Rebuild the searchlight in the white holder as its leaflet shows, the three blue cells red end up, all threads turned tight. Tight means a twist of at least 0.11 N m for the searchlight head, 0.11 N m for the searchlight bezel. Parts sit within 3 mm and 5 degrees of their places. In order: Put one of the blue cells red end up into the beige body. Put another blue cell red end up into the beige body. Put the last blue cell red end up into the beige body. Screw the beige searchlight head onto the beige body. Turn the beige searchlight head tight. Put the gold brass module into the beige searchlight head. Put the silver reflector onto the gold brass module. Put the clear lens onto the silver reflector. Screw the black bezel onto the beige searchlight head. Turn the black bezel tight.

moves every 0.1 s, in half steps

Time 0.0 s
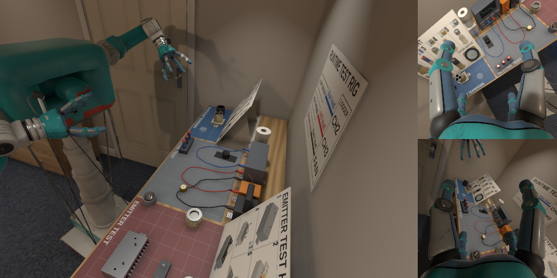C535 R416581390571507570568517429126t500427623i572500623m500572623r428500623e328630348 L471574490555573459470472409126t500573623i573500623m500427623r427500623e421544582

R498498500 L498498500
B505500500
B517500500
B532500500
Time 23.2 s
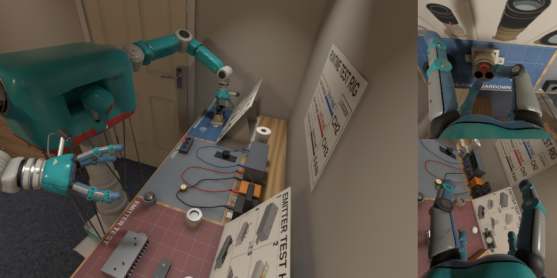C535 R450589336587534535541488409126t500427623i572500623m500572623r428500623e334581299 L529638526500600500551500414029t500521623i590500614m500479623r411500614e470553554

L449470434
L441494422500498500500
L438508417
L438508415500498500500
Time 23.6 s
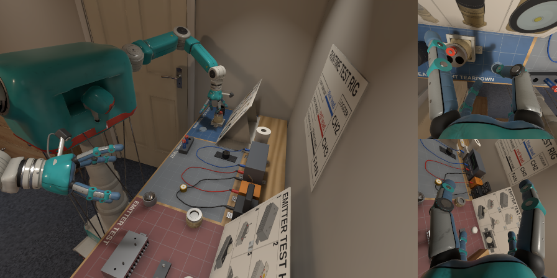C535 R450589336587534535541488409126t500427623i572500623m500572623r428500623e334581299 L518635511500600500552500415029t500521623i590500614m500478623r410500614e469551554

L436508415
L436508417500498500500
L436508417500498502500
L438508417500498502500e536520467
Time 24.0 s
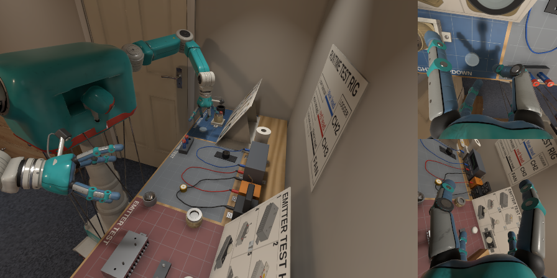C535 R450589336587534535541488409126t500427623i572500623m500572623r428500623e334581299 L504637492500600500553500415029t500521623i590500614m500478623r410500614e474554551

L438508415500498500500
L436508417500498500500
L439508420
L446508427500498500500
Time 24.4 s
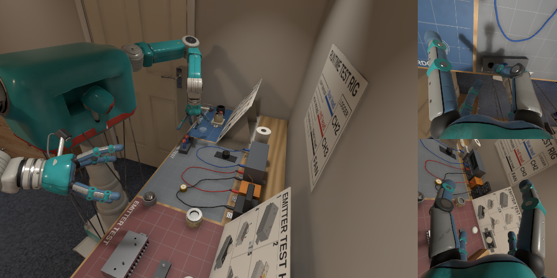C535 R450589336587534535541488409126t500427623i572500623m500572623r428500623e334581299 L490640474500600500555500416030t500521623i590500614m500478623r410500614e482560541

L457506444
L469502463
L483500482
hold
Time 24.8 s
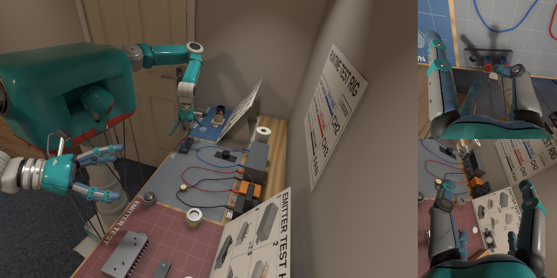C535 R450589336587534535541488409126t500427623i572500623m500572623r428500623e334581299 L483641466500600500555500417030t500521623i590500614m500478623r410500614e487565534

hold
hold
hold
L500516500
L498536500t500496500i507500494m500503500r493500494
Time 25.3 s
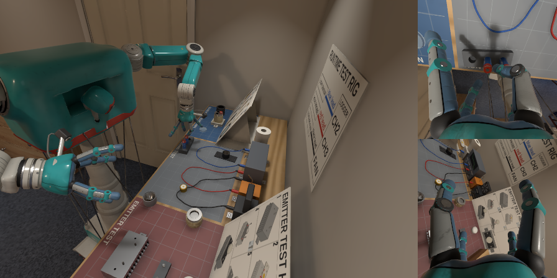C535 R450589336587534535541488409126t500427623i572500623m500572623r428500623e334581299 L483644465500600500555500417029t500521623i590500614m500478623r410500614e487566534

L498540500t500489500m500511500
L498534500t500497499i506500495m500504499r494500495
L498518500t500498500m500502500
Lt500499500m500505500
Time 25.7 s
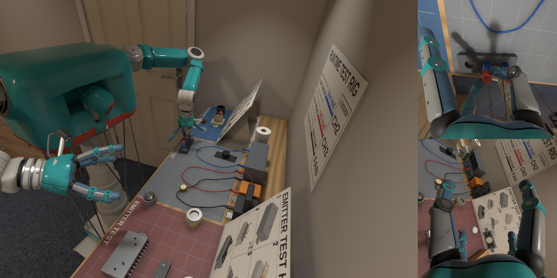C535 R450589336587534535541488409126t500427623i572500623m500572623r428500623e334581299 L483650465500600500555500417019t500516623i595500610m500484622r405500610e487571532

L500498502t500501501m500503501
Lm500504500r499500499
Lt500498499m500503499
Lt500493497i499500501m500508496r501500501
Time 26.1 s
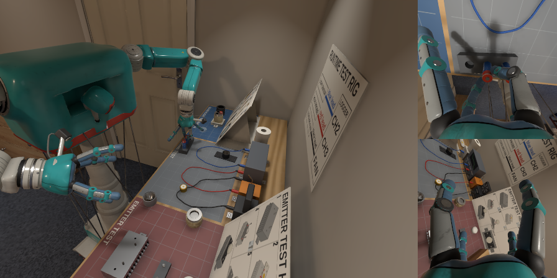C535 R450589336587534535541488409126t500427623i572500623m500572623r428500623e334581299 L483650465500600500555500417016t500516623i596500609m500487623r405500609e487571533

L500494500i496500504m500507496r504500503
L500478500i494500505m500507496r505500504e502480502
L500458500i494500505m500508496r505500504
L500434502500498500500i495500504r505500504
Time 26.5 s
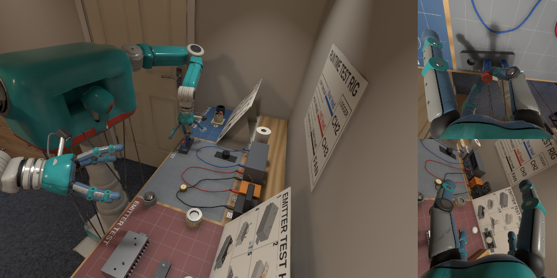C535 R450589336587534535541488409126t500427623i572500623m500572623r428500623e334581299 L483644465500600500555500417014t500515623i591500613m500487623r409500613e487567533

L504416509t500494498i496500503r505500504
L520416533500496500500r505500504
L535432556i498500502m500509496r503500502
L546456573500496500500t500494497i498500501
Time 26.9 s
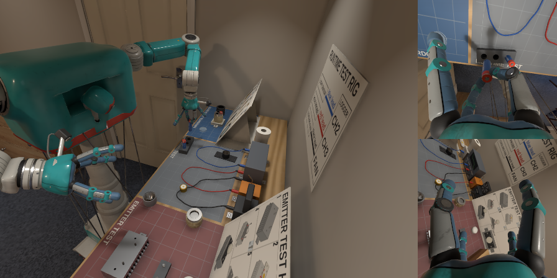C535 R450589336587534535541488409126t500427623i572500623m500572623r428500623e334581299 L489628474500600500557500418014t500514623i588500616m500487623r415500617e482556541

L554476583
L555486587500496500500t500493496m500510495
L556486585i501500499r499500499
L556486585500496500500
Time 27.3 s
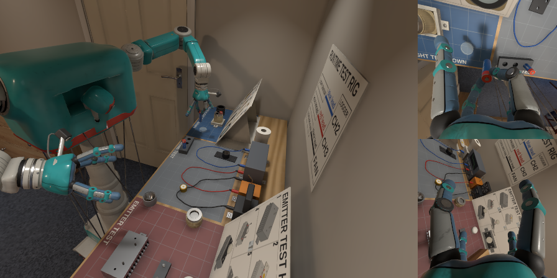C535 R450589336587534535541488409126t500427623i572500623m500572623r428500623e334581299 L501625492500600500559500419013t500514623i582500620m500487623r418500619e471549552

L555488587i503500498m500511494
L555488587500496500500t500493497
L557486588
L557486588500496500500m500511494
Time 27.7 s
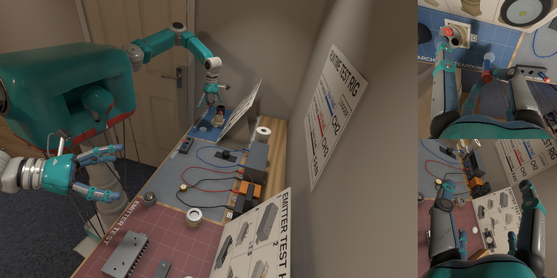C535 R450589336587534535541488409126t500427623i572500623m500572623r428500623e334581299 L512623508500600500561500421013t500514623i582500620m500487622r420500620e464545557

L556490585t500492496
L551502578502498498500t500491496m500512494
L543516568502498498500
L528528543500498500500
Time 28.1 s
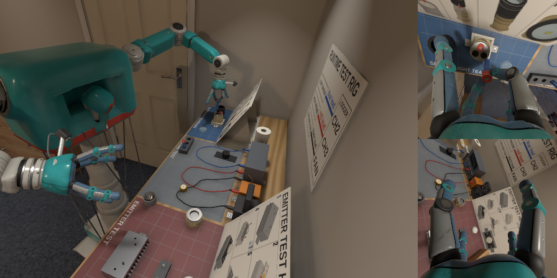C535 R450589336587534535541488409126t500427623i572500623m500572623r428500623e334581299 L525625527500600500563500422013t500514623i582500619m500487622r420500620e464546557

L510530519t500491495m500513493
L501518504
hold
Lt500491495
hold
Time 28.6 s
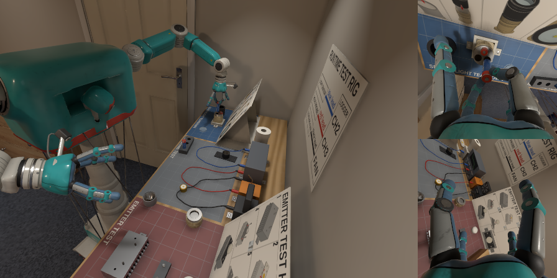C535 R450589336587534535541488409126t500427623i572500623m500572623r428500623e334581299 L525628528500600500563500422013t500514623i582500619m500487622r420500620e465548557

L500500500t500490495m500515492
L498506500500500498500
L496514499
L496514499498500498500
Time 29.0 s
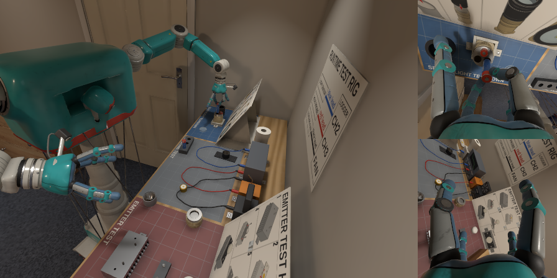C535 R450589336587534535541488409126t500427623i572500623m500572623r428500623e334581299 L525631527501600500563499422013t500514623i582500619m500487622r420500620e465548557

L498512500
L498510502
L500508502
L500504500
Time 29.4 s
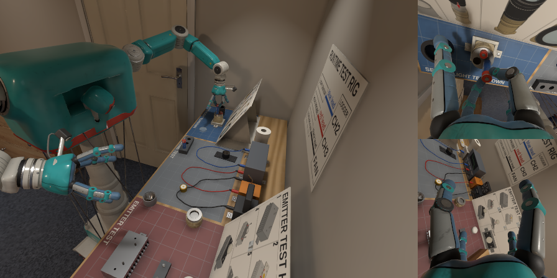C535 R450589336587534535541488409126t500427623i572500623m500572623r428500623e334581299 L525633528501600499563499422013t500514623i583500619m500487622r420500620e466549557

hold
hold
hold
L498510502
L498524502e509504494
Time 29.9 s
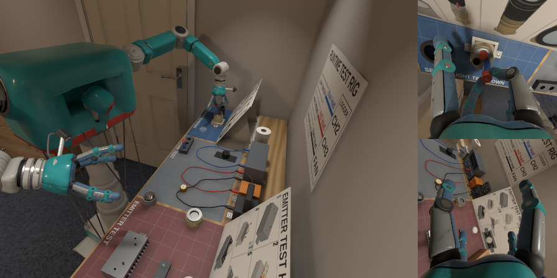C535 R450589336587534535541488409126t500427623i572500623m500572623r428500623e334581299 L525634527502600499563499422013t500514623i583500619m500487622r420500620e466550557

L500536500
L500536500
L498534502
L498524502t500492496i501500499m500512494r496500498
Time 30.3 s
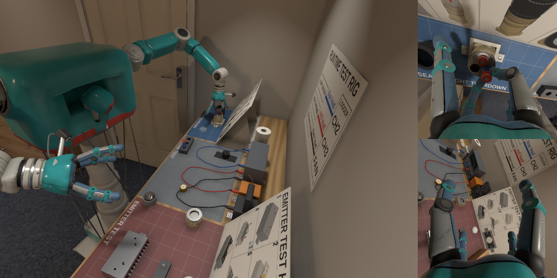C535 R450589336587534535541488409126t500427623i572500623m500572623r428500623e334581299 L525642527501600499563499422013t500514623i583500619m500487622r420500620e469552555

L498512500t500497499m500504498r499500499
Lt500501500i501500500m500499500r501500500
Lt500502500m500498500r501500501
Lt500504500m500497500r503500502
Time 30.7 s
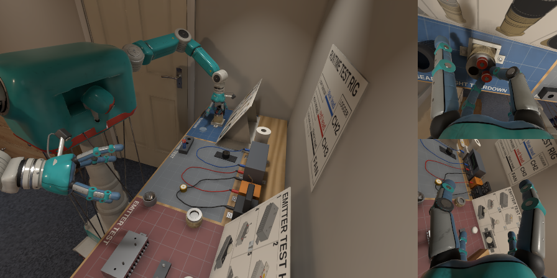C535 R450589336587534535541488409126t500427623i572500623m500572623r428500623e334581299 L525644527502600499563499422016t500515623i582500620m500486623r420500620e469553555

Lr502500501
Li503500498m500498500r498500499
Li507500495m500498500r491500494
Li509500494m500498500
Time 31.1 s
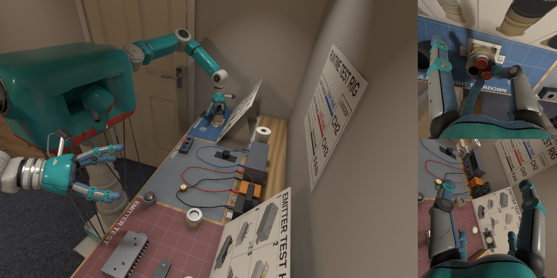C535 R450589336587534535541488409126t500427623i572500623m500572623r428500623e334581299 L525644527502600499563499422021t500518623i585500617m500483623r418500619e469553555

Li508500494r489500492
Li507500494r492500494
Li503500497
Li503500497
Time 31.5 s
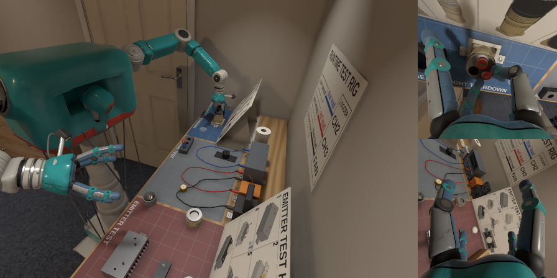C535 R450589336587534535541488409126t500427623i572500623m500572623r428500623e334581299 L525644527502600499563499422023t500518623i592500613m500482623r409500613e469553555

L500494502t500503500i505500496m500496500r496500497
L498478500500498500500
L495458493500496500500t500503500r497500497
L481448472500492500500r497500497
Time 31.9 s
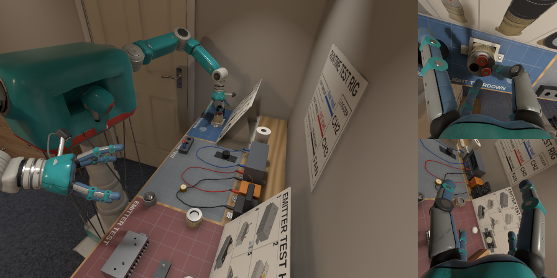C535 R450589336587534535541488409126t500427623i572500623m500572623r428500623e334581299 L525640527501600499564499423029t500521623i595500610m500479623r406500611e468551556

L467450444500486500500r497500497
L453472423502482500500
L445496411502482500500
L442508406500482502500
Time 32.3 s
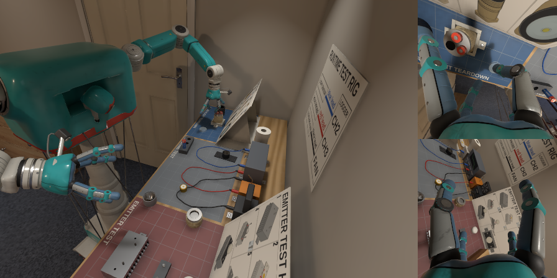C535 R450589336587534535541488409126t500427623i572500623m500572623r428500623e334581299 L517634514502600500572499430030t500522623i596500609m500478623r407500611e467549556

L442508406500482502500
L442508406500482502500
L442508406500480500500e540522466
L442508406500480500500
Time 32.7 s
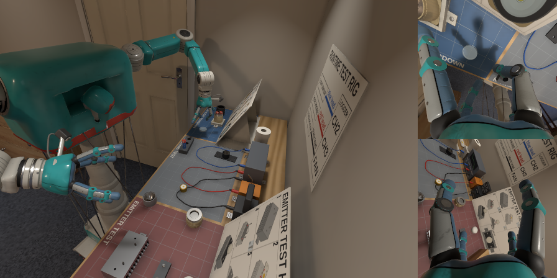C535 R450589336587534535541488409126t500427623i572500623m500572623r428500623e334581299 L503637491501600500581499442030t500522623i596500609m500478623r407500611e474553550

L442508406500482500500
L442508406500482502500
L444508406500480502500
L446508409500480500500
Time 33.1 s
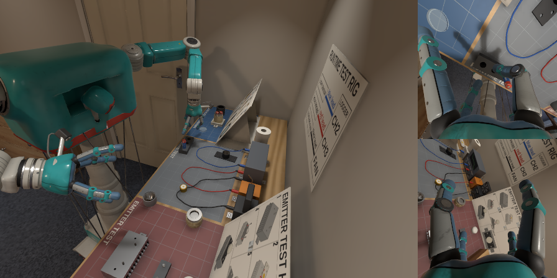C535 R450589336587534535541488409126t500427623i572500623m500572623r428500623e334581299 L492639473500600500588500452030t500522623i596500609m500478623r407500611e484561538

L448506417500484500500e542534427
L458504436500488500500
L473504455
L486502479
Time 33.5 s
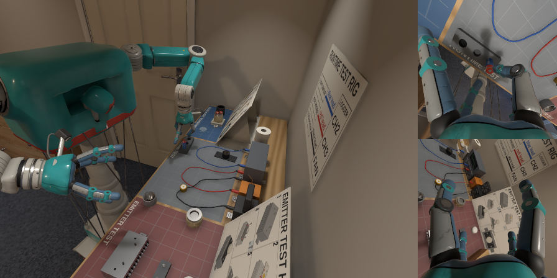C535 R450589335587534535541488409126t500427623i572500623m500572623r428500623e334581299 L482641457500600500592500462030t500522623i596500609m500478623r407500611e491568525

L495498495498498500500
hold
hold
L500516500
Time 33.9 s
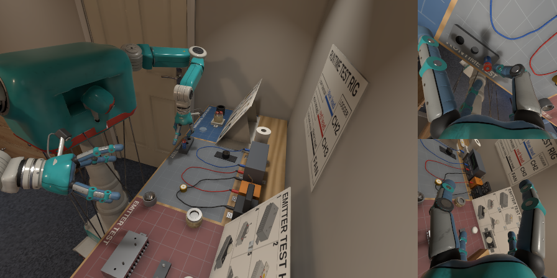C535 R450589336587534535541488409126t500427623i572500623m500572623r428500623e334581299 L481641456500600500593499463030t500522623i596500609m500478623r407500611e491568524

L500534500t500496500m500504500r497500497
L500540500t500489500m500511500
L500532500t500497499m500504499r497500498
L498518502t500498500m500502500r497500497
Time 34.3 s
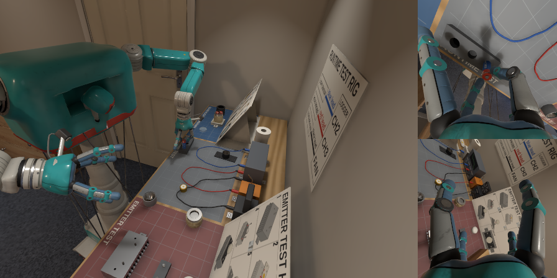C535 R450589336587534535541488409126t500427623i572500623m500572623r428500623e334581299 L481649455500600500593500463017t500515623i596500609m500484623r407500611e491573523

L498504502t500496500m500505500
Lt500496501m500504501
Lt500495500m500505500
Lt500497498m500505497
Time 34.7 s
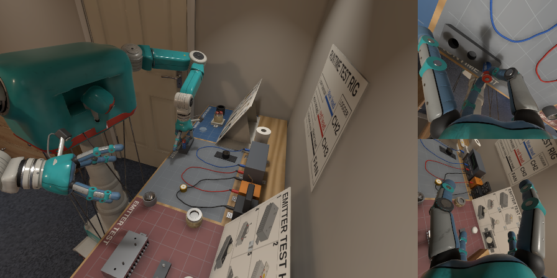C535 R450589336587534535541488409126t500427623i572500623m500572623r428500623e334581299 L481649456500600500593500463015t500514624i596500609m500485624r404500609e491573523

Lt500493495i498500501m500511493r503500502
L500496502t500489493i495500504m500517490r505500504
L500478500i493500506m500516491r505500504
L500456500t500489494i494500504r505500504
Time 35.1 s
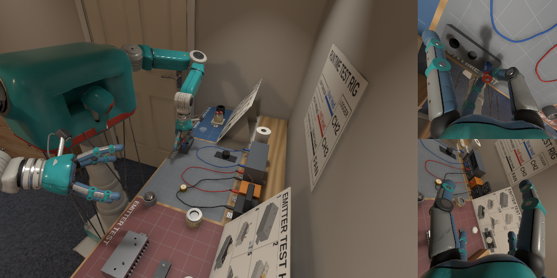C535 R450589336587534535541488409126t500427623i572500623m500572623r428500623e334581299 L481648456500600500593500463013t500513623i590500614m500486623r408500611e491573524

L501430504502494500500i496500503r505500504
L505412513502488500500r506500504
Re502500500 L520418539500486500500i496500503r506500504e480438545
L535438565500484500500i498500501r506500504e463442568
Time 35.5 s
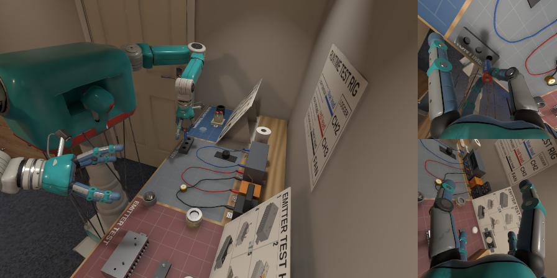C535 R450589335587534535541488409126t500427623i572500623m500572623r428500623e334581299 L483632459500600500595500469013t500513623i586500617m500486623r414500616e489562529

L546462581500484502500r506500503e453452576
L549478588500484502500r506500503
L554486593500482500500r506500503
L552492593500484500500
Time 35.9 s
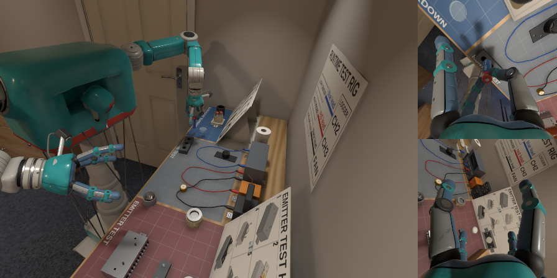C535 R450589336587534535541488409126t500427623i572500623m500572623r428500623e334581299 L494627478500600500598500482013t500513623i581500620m500486623r420500619e479553545

L552488593500484500500
L552488593500484500500r503500502
L552488593502484498500
L552488593500484498500
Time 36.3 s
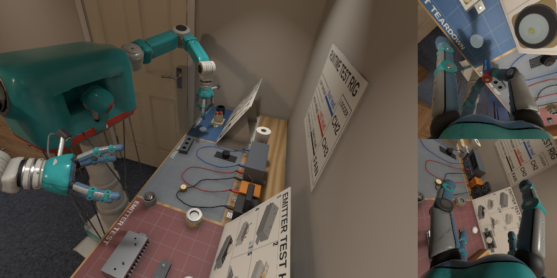C535 R450589336587534535541488409126t500427623i572500623m500572623r428500623e334581299 L505625495500600500600500492013t500513623i581500620m500486623r423500621e468547554

L554488593500482500500
L554490593500482500500
L552490593500484500500
L550490592502484498500
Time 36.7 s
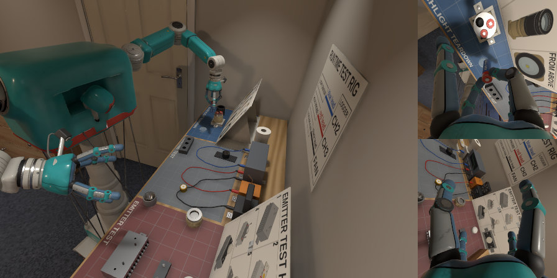C535 R450589336587534535541488409126t500427623i572500623m500572623r428500623e334581299 L518623518500600500600500506013t500513623i581500620m500486623r425500622e463545558

L547500586502484498500
L542514574500486500500
L527528547500490500500
L512534521
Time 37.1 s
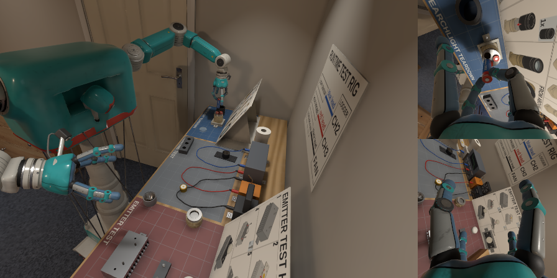C535 R450589336587534535541488409126t500427623i572500623m500572623r428500623e334581299 L527625533500600500599500516013t500513623i581500620m500486623r425500622e464547558

L501520504
hold
L498498500
hold
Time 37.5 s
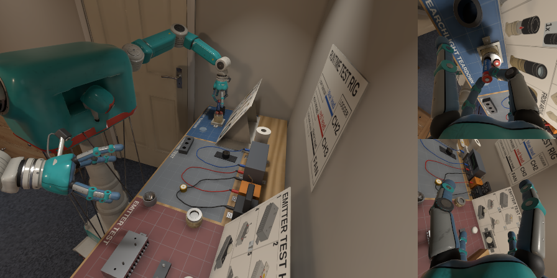C535 R450589336587534535541488409126t500427623i572500623m500572623r428500623e334581299 L527628533500600500599500516013t500513623i581500620m500486623r425500622e465548557

L500500500
L500506500
L500514500
L500514500
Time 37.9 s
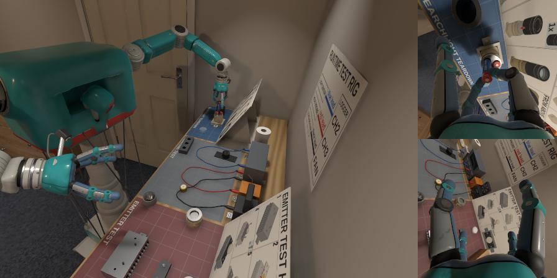C535 R450589336587534535541488409126t500427623i572500623m500572623r428500623e334581299 L527630533500600500599500516013t500513623i581500620m500486623r425500622e466549557

L500512500
L500510500
L498508500
hold
